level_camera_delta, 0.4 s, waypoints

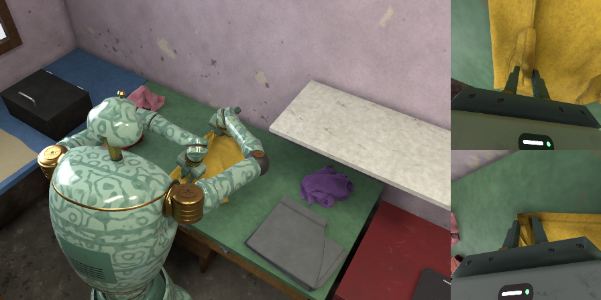R -31 1272 1341, -17 85 50, 84 39 -38, 26. L -159 1265 1058, -26 96 8, 79 26 -56, 26. Base. Camera 1296, 0 72 69, 100 0 0

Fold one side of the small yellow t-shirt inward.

R529471478495504493506 L523473483496500493505 B500500500
